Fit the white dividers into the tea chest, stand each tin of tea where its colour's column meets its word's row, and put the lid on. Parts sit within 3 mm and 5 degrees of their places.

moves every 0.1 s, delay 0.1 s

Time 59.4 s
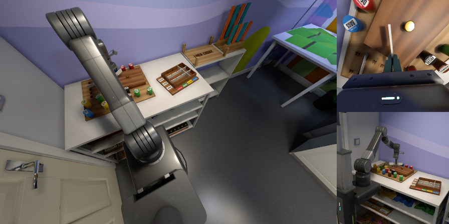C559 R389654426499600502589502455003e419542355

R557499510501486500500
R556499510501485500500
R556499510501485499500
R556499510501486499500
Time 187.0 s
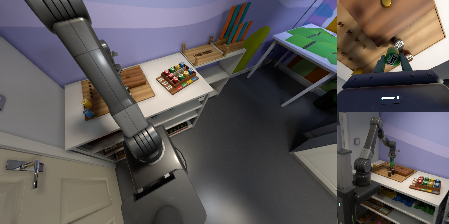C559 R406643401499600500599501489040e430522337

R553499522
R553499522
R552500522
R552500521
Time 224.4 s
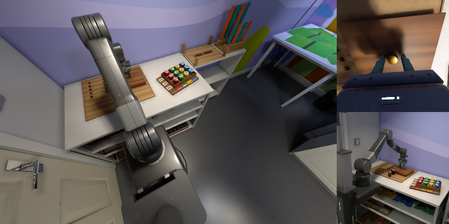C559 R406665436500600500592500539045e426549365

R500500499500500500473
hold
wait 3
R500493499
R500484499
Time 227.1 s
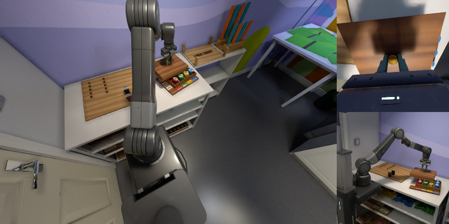C559 R495641448500600500581500559027e472540368

R545502505500497499500
R536504504500498500500
R521507501
R509507500
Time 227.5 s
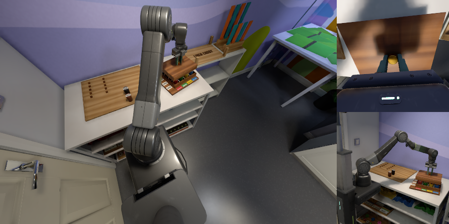C559 R513643451500600500578500562027e482545371

R502504499
R500500499
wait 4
R498497498
hold
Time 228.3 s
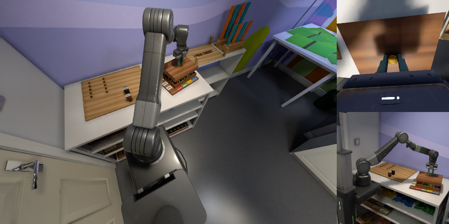C559 R514646451500600500578500562027e483547373

hold
R500499499500499500500
hold
hold
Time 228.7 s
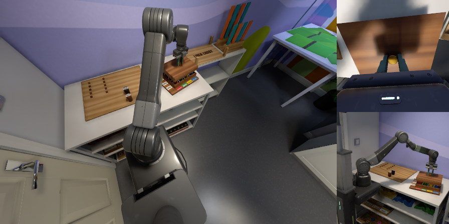C559 R514645451500600500578500562027e483547373

R499497498
hold
hold
hold
R500503498
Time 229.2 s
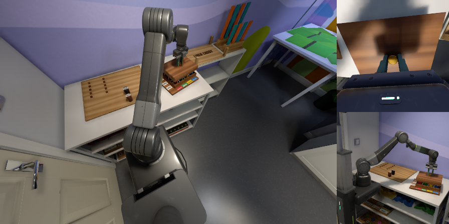C559 R514645451500600500578500563027e483547372

R500508498
R500512498
R500513499
R500512499
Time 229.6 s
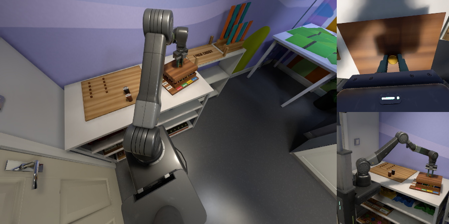C559 R514649451500600500578500563027e483548373

R500509498
R500506498
R499504499
R499503499
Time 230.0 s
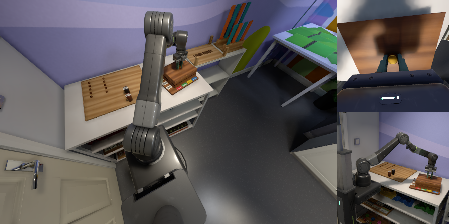C559 R514654451500600500578500563027e484550375

R499502499
R500502499
R500501499
hold
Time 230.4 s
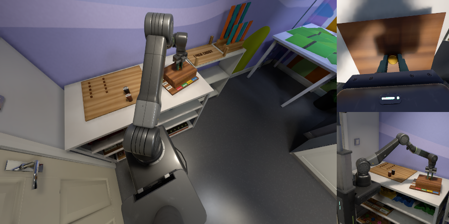C559 R514655451500600500578500563027e484551376

hold
R500500498
R500500498500500500519
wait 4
R499498499
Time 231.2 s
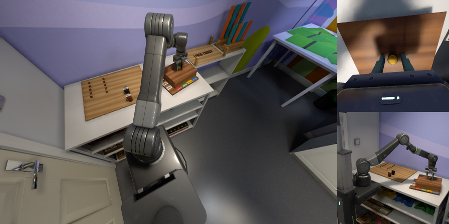C559 R514656451500600500578500563046e484551375

R499497499
R499492499
R499484499
R500473499
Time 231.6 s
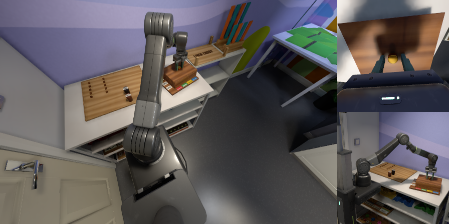C559 R514654451500600500578500563046e484551375

R500464499
R500458498
R499459498
R499468499
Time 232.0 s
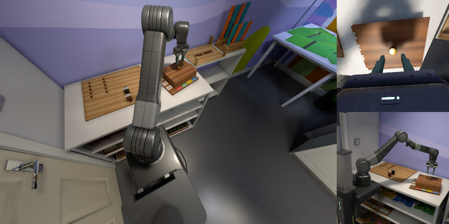C559 R514639451500600500578500563046e483545371

R499479499
R500490499
hold
R500499498
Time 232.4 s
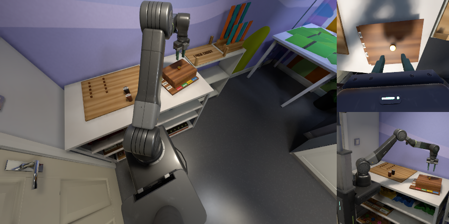C559 R514631451500600500578500563046e482542369

hold
hold
hold
hold
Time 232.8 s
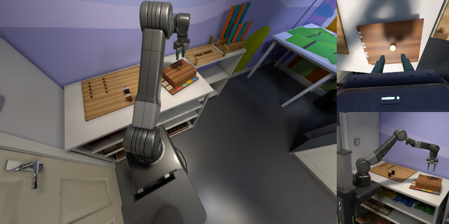C559 R514631451500600500578500563046e483542369

hold
hold
hold
hold
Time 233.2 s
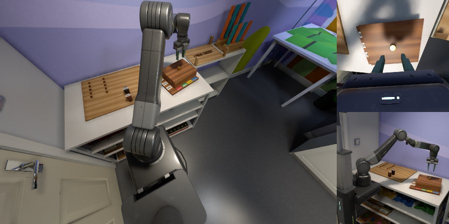C559 R514631451500600500578500563046e483542369

done
